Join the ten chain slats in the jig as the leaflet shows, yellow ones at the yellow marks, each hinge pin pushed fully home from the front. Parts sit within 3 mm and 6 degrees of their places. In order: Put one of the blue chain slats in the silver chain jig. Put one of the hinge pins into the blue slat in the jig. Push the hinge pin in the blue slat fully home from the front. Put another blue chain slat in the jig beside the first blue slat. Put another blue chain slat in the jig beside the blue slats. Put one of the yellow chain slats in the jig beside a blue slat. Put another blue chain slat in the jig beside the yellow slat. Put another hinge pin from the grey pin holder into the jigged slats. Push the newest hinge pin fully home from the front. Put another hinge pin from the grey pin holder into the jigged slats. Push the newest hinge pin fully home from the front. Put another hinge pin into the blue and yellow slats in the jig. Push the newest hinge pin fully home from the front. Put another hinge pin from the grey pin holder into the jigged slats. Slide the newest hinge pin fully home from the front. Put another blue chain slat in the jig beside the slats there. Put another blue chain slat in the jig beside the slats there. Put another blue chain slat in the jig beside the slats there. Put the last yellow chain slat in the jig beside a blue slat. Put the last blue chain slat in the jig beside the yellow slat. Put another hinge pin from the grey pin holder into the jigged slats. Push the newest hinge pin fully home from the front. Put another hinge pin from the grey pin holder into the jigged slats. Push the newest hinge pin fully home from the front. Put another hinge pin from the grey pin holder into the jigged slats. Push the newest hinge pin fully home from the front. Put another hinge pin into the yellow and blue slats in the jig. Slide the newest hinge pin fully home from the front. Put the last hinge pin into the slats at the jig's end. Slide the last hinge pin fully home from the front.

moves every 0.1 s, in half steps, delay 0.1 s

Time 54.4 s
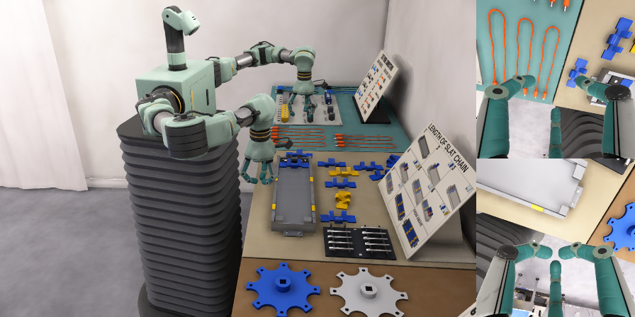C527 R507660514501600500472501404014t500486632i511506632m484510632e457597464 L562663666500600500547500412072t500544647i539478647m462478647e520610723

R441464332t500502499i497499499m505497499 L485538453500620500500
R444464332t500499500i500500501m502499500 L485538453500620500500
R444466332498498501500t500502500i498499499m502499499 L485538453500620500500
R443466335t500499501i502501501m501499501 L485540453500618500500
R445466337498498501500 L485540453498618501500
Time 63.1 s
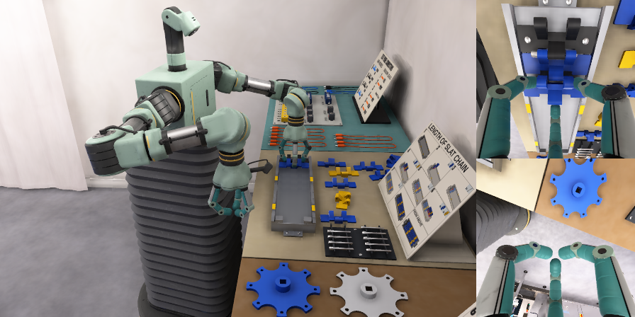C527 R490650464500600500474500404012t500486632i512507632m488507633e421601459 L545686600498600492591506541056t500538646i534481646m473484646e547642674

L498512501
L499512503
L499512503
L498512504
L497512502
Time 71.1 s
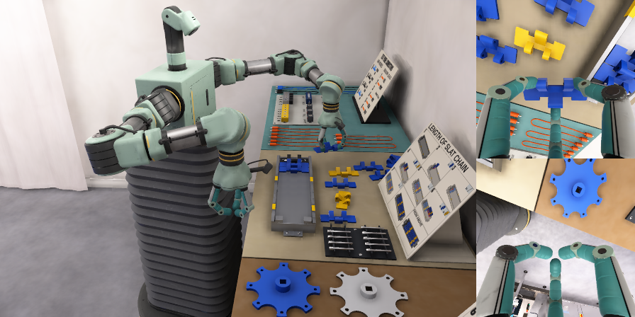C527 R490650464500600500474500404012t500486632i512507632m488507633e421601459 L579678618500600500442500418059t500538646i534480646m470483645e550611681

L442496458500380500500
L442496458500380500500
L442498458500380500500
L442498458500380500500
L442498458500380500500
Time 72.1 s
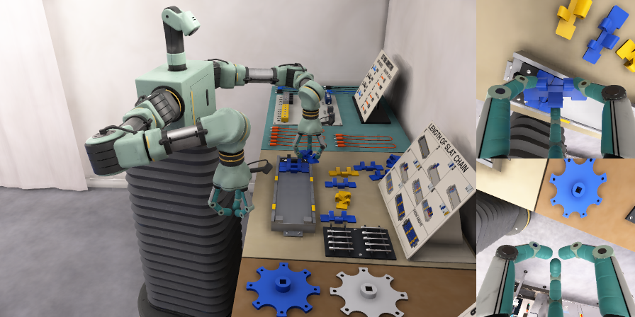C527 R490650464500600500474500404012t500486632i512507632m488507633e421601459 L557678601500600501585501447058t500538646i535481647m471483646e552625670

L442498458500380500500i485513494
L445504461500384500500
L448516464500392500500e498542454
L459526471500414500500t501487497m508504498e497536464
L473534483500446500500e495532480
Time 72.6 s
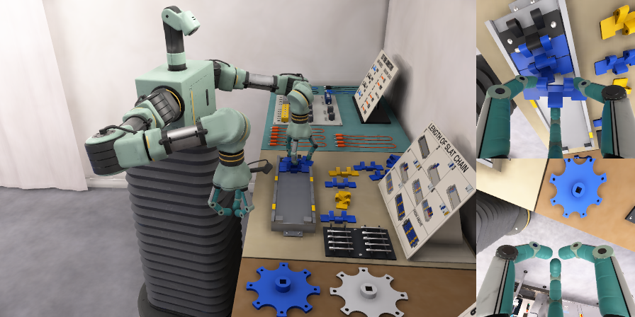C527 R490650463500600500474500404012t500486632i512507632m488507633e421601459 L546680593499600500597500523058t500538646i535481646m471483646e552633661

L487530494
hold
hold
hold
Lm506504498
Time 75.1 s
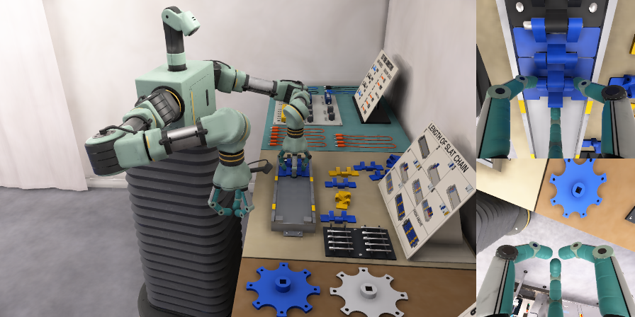C527 R490650464500600500474500404012t500486632i512507632m488507633e421601459 L544691591500600503592499540059t500538646i535481646m471483646e551637659

hold
Lt500493499i492508498m503502500
Lt500499500i500500501m501500500
Lt500502500i501499500m499499500
L499500503t500503500i502499500m498498500
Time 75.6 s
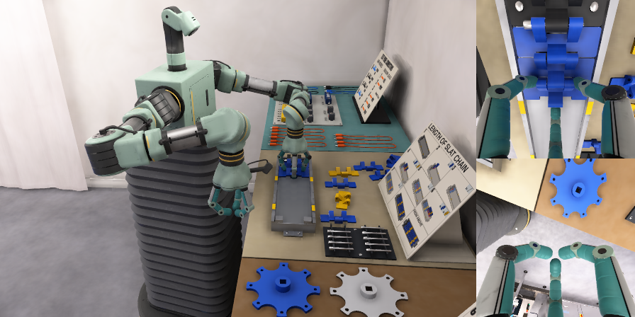C527 R490650464500600500474500404012t500486632i512507632m488507633e421601459 L544691591500600503592499540061t500540647i536480647m470482646e551637659

Lt500504500i503498500m496498500
Li504498500m496498500
Lt500504500
Li504498500
hold
hold
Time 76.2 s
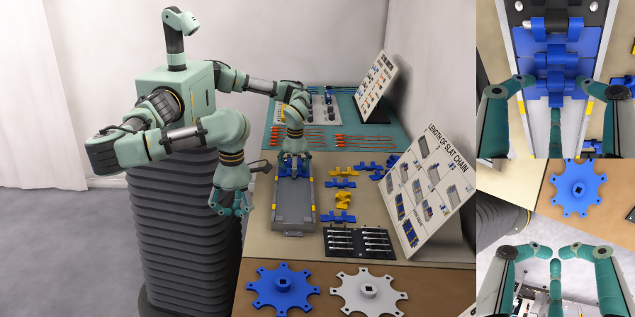C527 R490650464500600500474500404012t500486632i512507632m488507633e421601459 L544691591500600503592499540071t500544646i540478646m466480646e551637659

L499490503t500501500
L499472503
L511452507m498499500
L532436513t500499500i498501500m497498500
L570440525497498499500i497501500
L610458538497496499500
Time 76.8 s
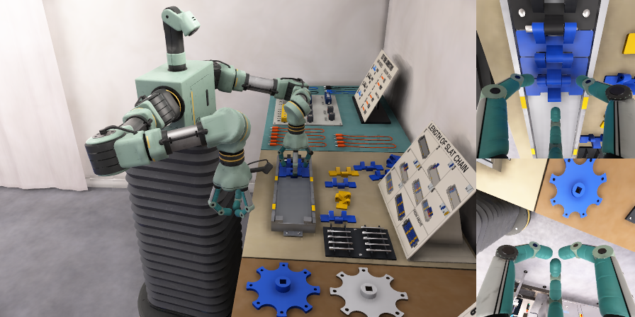C527 R490650464500600500474500404012t500486632i512507632m488507633e421601459 L547685592500600503592499540073t500545646i541478646m464479646e552631661

L645478549497494499500
L662492558497494499500m499500500
L670496560497494499500
L670498560
L652510552497496499500
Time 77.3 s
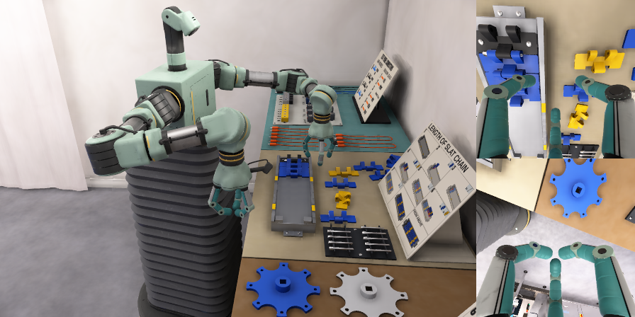C527 R490650464500600500474500404012t500486632i512507632m488507633e421601459 L579681602499600501590500543072t500544646i539478646m462478646e553625666

L617536541
L573554528498498497500
L538556516
L514542508
hold
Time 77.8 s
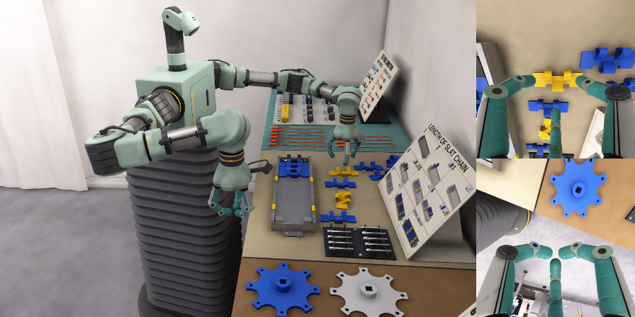C527 R490650463500600500474500404012t500486632i512507632m488507633e421601459 L595689607499600500590500544072t500544646i538478646m462478646e553628663

hold
hold
hold
hold
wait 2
L497518502
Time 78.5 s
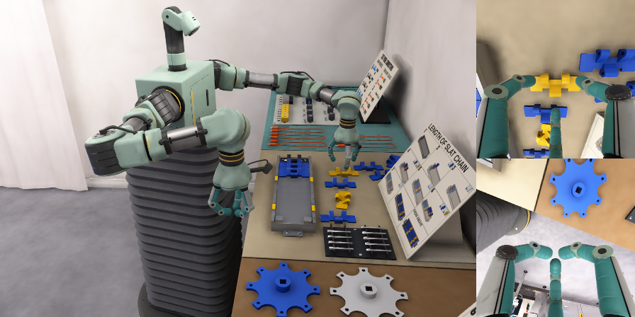C527 R490650464500600500474500404012t500486632i512507632m488507633e421601459 L595691607500600500590500544072t500544646i538478646m462478646e552629663

L497536502
L497550502
L498548501
L498534501
L499518503
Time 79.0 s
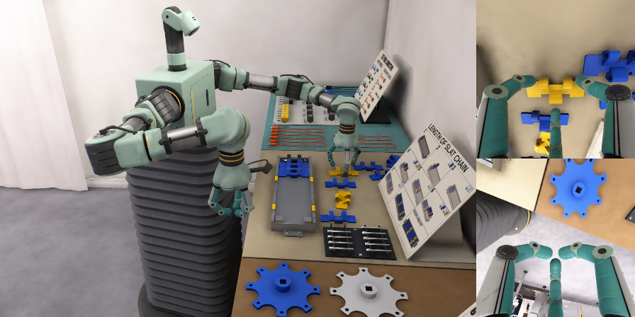C527 R490650464500600500474500404012t500486632i512507632m488507633e421601459 L595698607500600500590500544072t500544646i538478646m462478646e552633662

hold
hold
hold
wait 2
Lt500495500i496502500m504502500
hold
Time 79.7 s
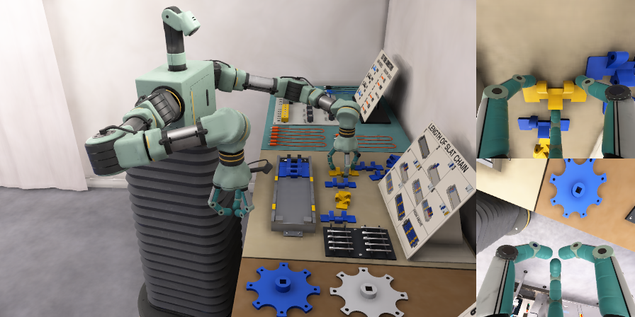C527 R490650464500600500474500404012t500486632i512507632m488507633e421601459 L595700607500600500590500544070t500543646i538478646m463479646e551634662

Lt500495500i496502500
Lt500495500i499500500m500500501
Lt500496499i494503499m506503499
Lt500491498i487508497m513507497
Lt500488496i482511494m519511494
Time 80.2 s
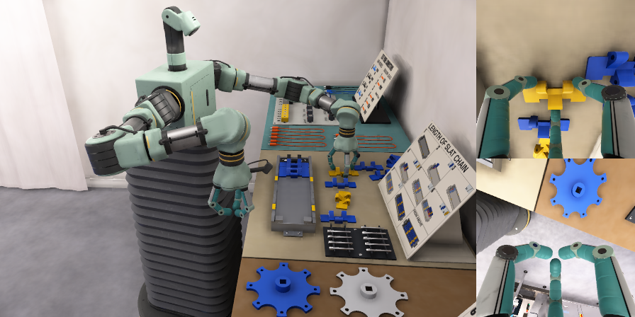C527 R490650464500600500474500404012t500486632i512507632m488507633e421601459 L595700607500600500590500544061t500538646i534479646m468481646e551634662

Li482511495m517509495
L498488501t500486496i482513494
L498472501m512504497
L498446501i483513495
L497418502t500487497
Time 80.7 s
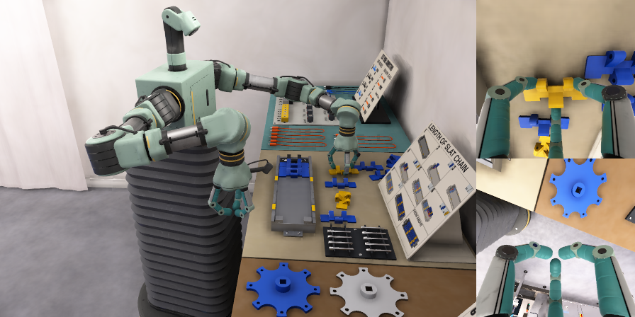C527 R490650464500600500474500404012t500486632i512507632m488507633e421601459 L595697607500600500590500544058t500537646i534479646m470484645e552632663

L483400496
L460394485i484514495m512505497e507450507
L422412465501502502500e503468505
L388442447501504502500e501492497
L360472433e501508486
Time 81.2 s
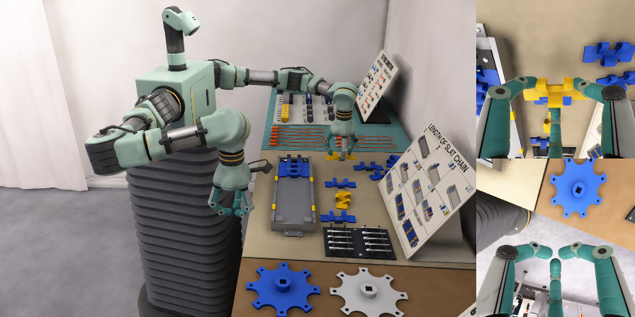C527 R490650464500600500474500404012t500486632i512507632m488507633e421601459 L586679602500600500590500544056t500537646i534480646m473483645e553624665

L347488427500506500500
L341496424i484514494m509505497
L339498425498506501500
L347506430
L366516439499504503500i485515494
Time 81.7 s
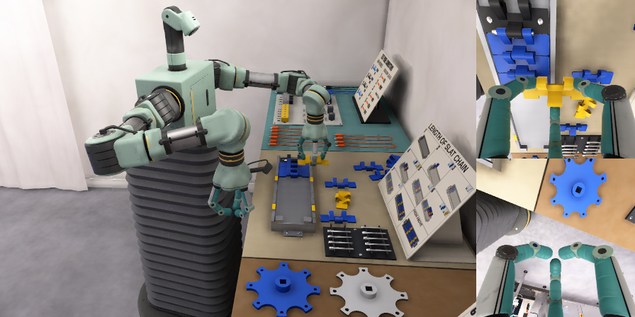C527 R490650463500600500474500404012t500486632i512507632m488507633e421601459 L556679588501600500591499541056t500537646i534480646m473483645e553628657

L399528454499504503500
L439534474
L470528490
L490518499i485515494m508505498
hold
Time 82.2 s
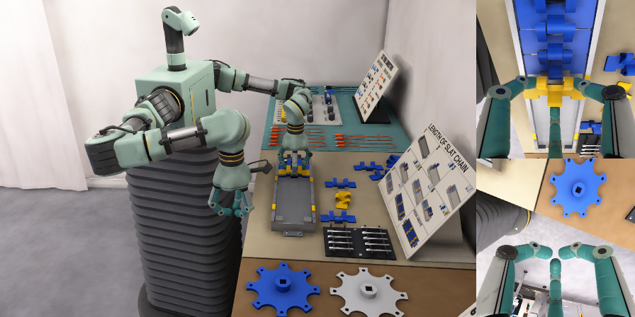C527 R490650464500600500474500404012t500486632i512507632m488507633e421601459 L543684581500600500592500539056t500537646i534481646m473483645e552634651

hold
hold
Li485516494m507505498
hold
hold
Lt501486497m506504498
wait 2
L499498503499498498500
L501502502500492496500
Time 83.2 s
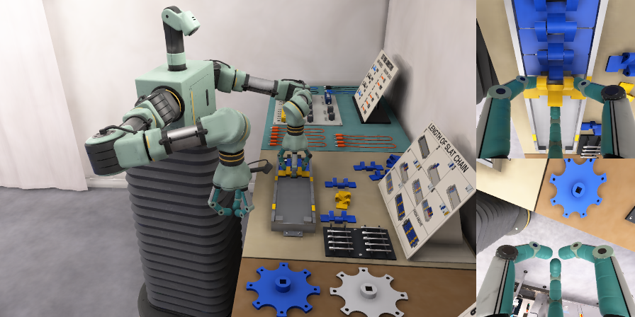C527 R490650464500600500474500404012t500486632i512507632m488507633e421601459 L543685581500600500592500539057t500538647i534481646m472483646e552634651

L501506502t501486496m505504498
L499508503
L499510503499496498500
L499510503
L499512503
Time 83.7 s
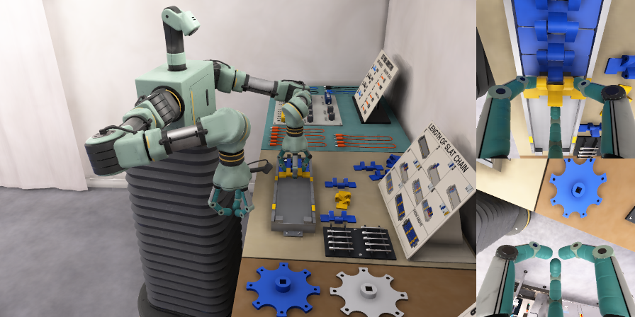C527 R490650464500600500474500404012t500486632i512507632m488507633e421601459 L543686581501600500590499543057t500538646i534481646m472483646e552636651

L499512503500500500500
L499512503
L498512501
L498512501e500502500
L497512502e501498497
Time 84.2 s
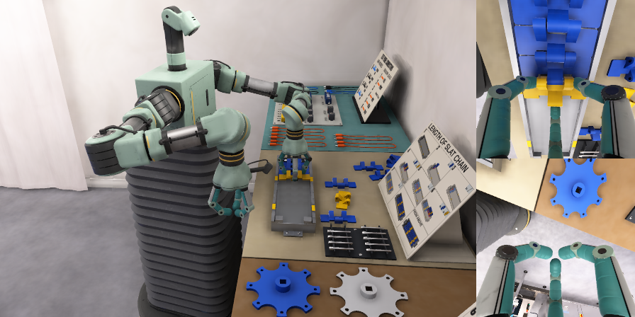C527 R490650464500600500474500404012t500486632i512507632m488507633e421601459 L543689581501600500590499543057t500538646i534481646m472483646e551637651

L498510504e502496499
Le502496499
hold
hold
hold
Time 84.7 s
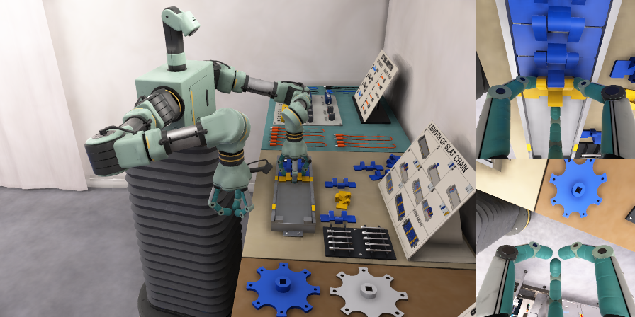C527 R490650464500600500474500404012t500486632i512507632m488507633e421601459 L543691581501600500590499543057t500538646i534481646m472483646e551636651

Lt501490497i488511496m503503499
Lt500496499i496504499m501501499
Lt500501500i501500500m499500500
Lt500502500i502499500m498499500
Lt500503500i503499500m497498500
Lt500504500i504498500m496498500
Lt500505500i505498501m493496501
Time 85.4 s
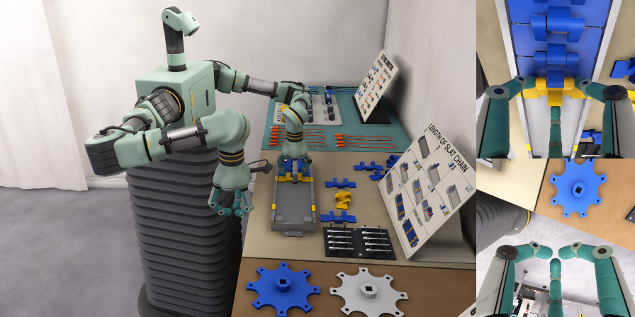C527 R490650464500600500474500404012t500486632i512507632m488507633e421601459 L543691581501600500590499543063t500541646i536479646m469482646e551636651

Lt500502500i505497501
Li505497501m495497501
Li505497501
L499496503i505498501
L499480503i505498501
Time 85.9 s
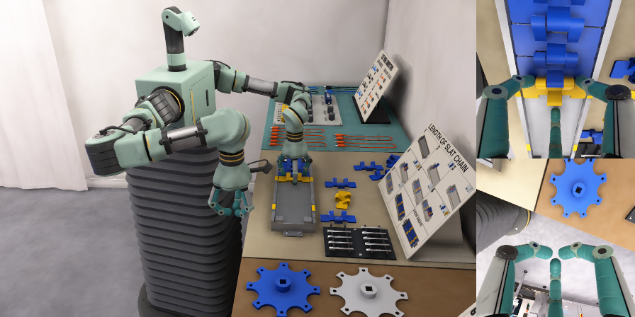C527 R490650464500600500474500404012t500486632i512507632m488507633e421601459 L543691581501600500590499543072t500544646i539477647m463478647e552636651

L504460502
L529442506i499500500
L562438509500502500500i496502499
L610452515
L649472517499504503500
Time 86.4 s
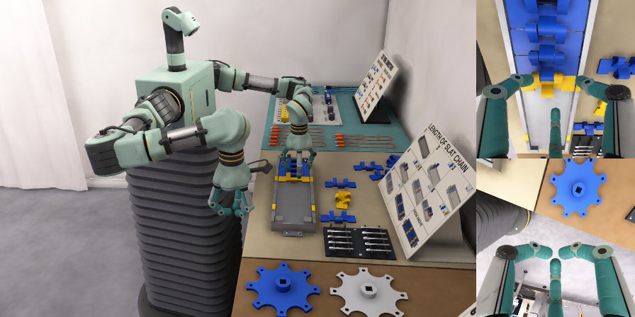C527 R490650464500600500474500404012t500486632i512507632m488507633e421601459 L551682582501600500591499542073t500544646i540477646m462478647e553629652

L675488522
L682498522500504500500
L655520520500504500500i499500500
L617544515
L568556512
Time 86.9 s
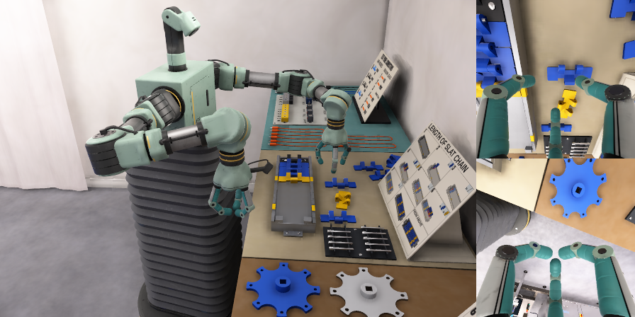C527 R490650464500600500474500404012t500486632i512507632m488507633e421601459 L583683585499600500592501540072t500544646i539478646m462478647e554624649

L533552508
L509534504
hold
hold
hold
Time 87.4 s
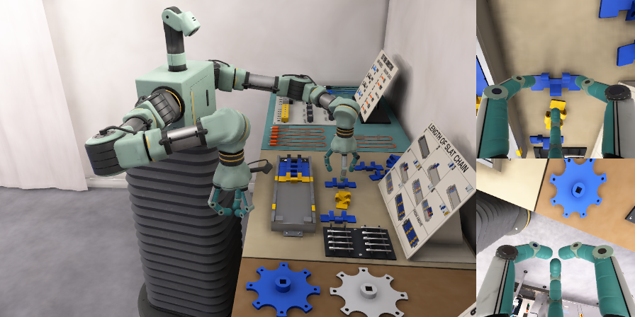C527 R490650464500600500474500404012t500486632i512507632m488507633e421601459 L587690585500600500592500540072t500544646i538478646m462478647e553628647

hold
hold
L498498504
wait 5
L498498504
hold
hold
L498516504
L498534504
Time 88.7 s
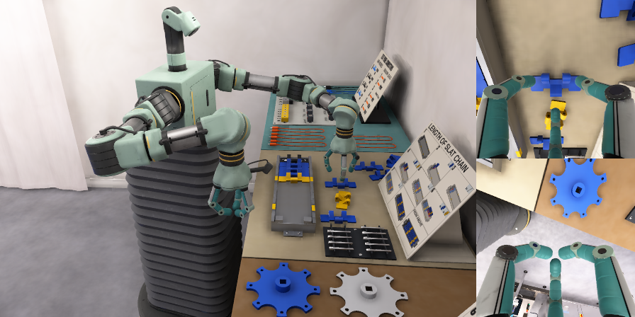C527 R490650464500600500474500404012t500486632i512507632m488507633e421601459 L587691586500600500592500540072t500544646i538478646m462478647e553628648

L498550504
L499548503
L499536503
hold
hold
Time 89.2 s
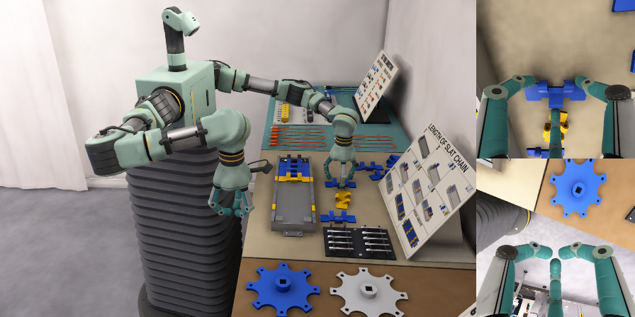C527 R490650464500600500474500404012t500486632i512507632m488507633e421601459 L587699586500600500592500540072t500544646i538478646m462478647e552633647

hold
hold
Lt500496500i497502500m504502499
Lt500495500i496503500m505503499
Lt500495500m504503500
Lt500495500i496502500m504503500
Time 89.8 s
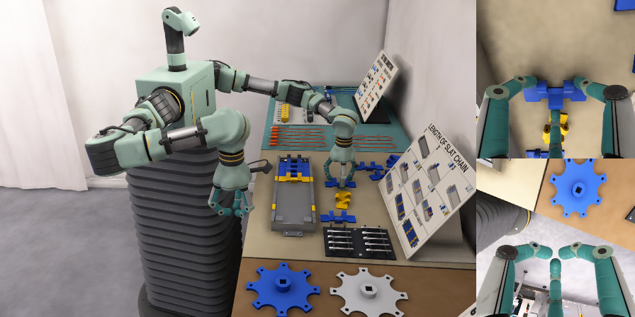C527 R490650464500600500474500404012t500486632i512507632m488507633e421601459 L587700586500600500592500540065t500540647i536479646m465480647e552633647

Lt500497499i496502499
Lt500492498i489506497m510506497
Lt500487497i483510495m516509495
Lt500487497i483511496m517509495
L498494504i485512496m512506497
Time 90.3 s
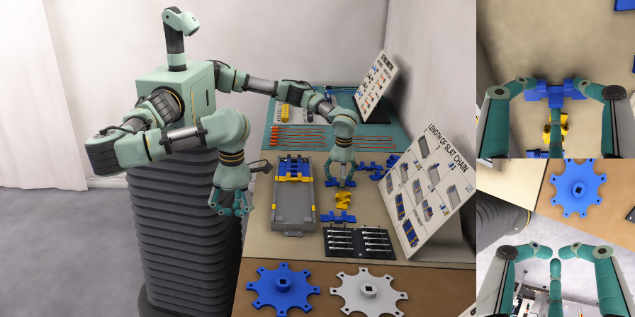C527 R490650464500600500474500404012t500486632i512507632m488507633e421601459 L587700586500600500592500540057t500537646i532479646m471483645e552633647

L497480502t500488497
L497458502
L497426502i488513496
L491402501
L465394493
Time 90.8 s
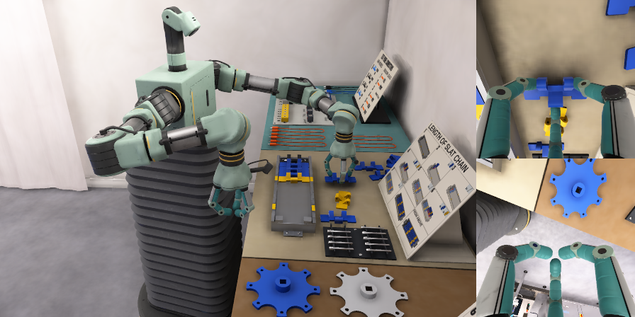C527 R490650464500600500474500404012t500486632i512507632m488507633e421601459 L587691586500600500592500540057t500538646i532480646m472483645e553628648

L430402482e506460506
L387432469e502482503
L354460458i488514495m509505497
L334484452500502500500
L329496450
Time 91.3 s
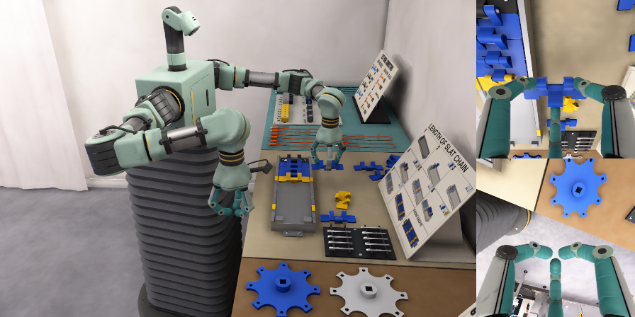C527 R490650464500600500474500404012t500486632i512507632m488507633e421601459 L567678580501600500592499540057t500538646i533480646m472483645e554624649

L341508455
L362520463
L405530476i488515495m508506497
L449534489
L480526498
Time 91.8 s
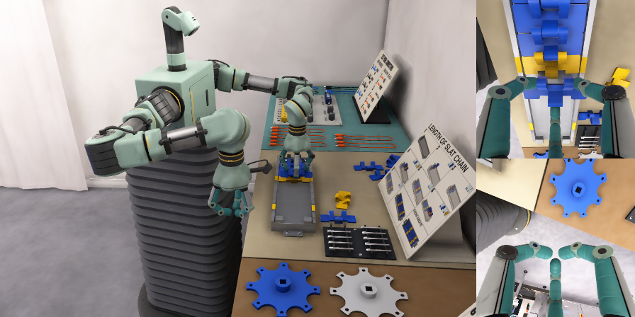C527 R490650463500600500474500404012t500486632i512507632m488507633e421601459 L542682572501600500592499539057t500538646i534481646m473483645e552630642

Lm507505498
hold
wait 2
Lm506505498
hold
hold
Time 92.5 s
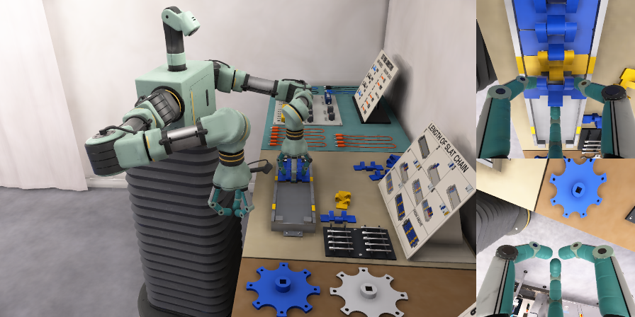C527 R490650464500600500474500404012t500486632i512507632m488507633e421601459 L541685572500600500592500539057t500538646i534481646m472484646e552631642

L499498503i488515495m505504498
L499502503498498501500
L498506501
L498508501
L498510501
L499512503m504504498
L499512503
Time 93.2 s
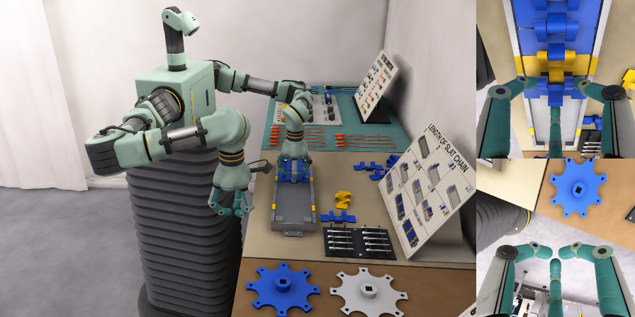C527 R490650464500600500474500404012t500486632i512507632m488507633e421601459 L542686572500600500592500540057t500538646i534481646m472484645e552632642

L499498503
hold
hold
Lm503503499
hold
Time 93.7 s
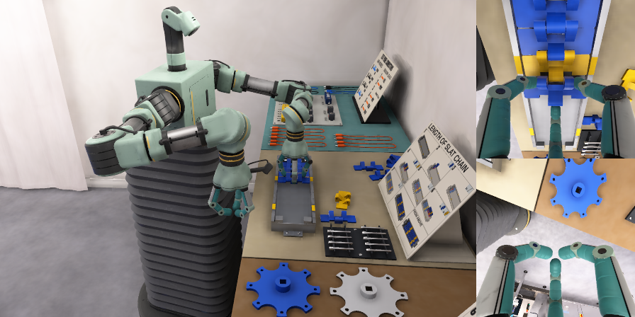C527 R491650463500600500474500404012t500486632i512507632m488507633e421601459 L542686572500600500592500540057t500538646i534481646m472484645e552632642

hold
L497490502
L498488504
L499488503
hold
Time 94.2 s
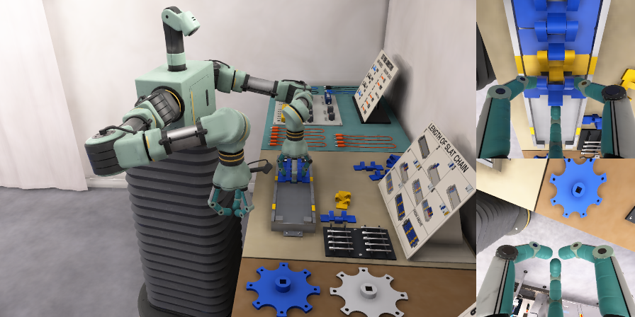C527 R490650464500600500474500404012t500486632i512507632m488507633e421601459 L542685572500600500592500540057t500538646i534481646m472484645e552632642

hold
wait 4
L498498501497498499500
L497500502496496500500
L498502504493496500500
L498506504
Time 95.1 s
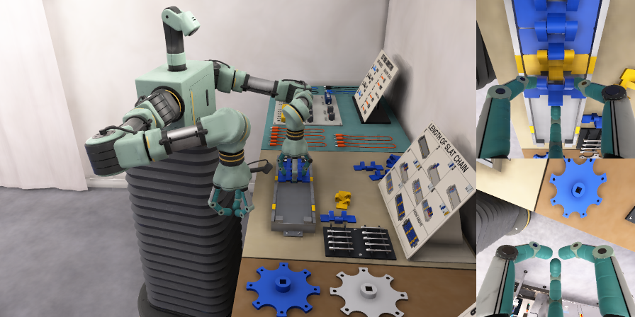C527 R490650463500600500474500404012t500486632i512507632m488507633e421601459 L542685572500600498591501541057t500538646i534481646m472484645e552633643

L499510503
L498512501
L499498503
hold
hold
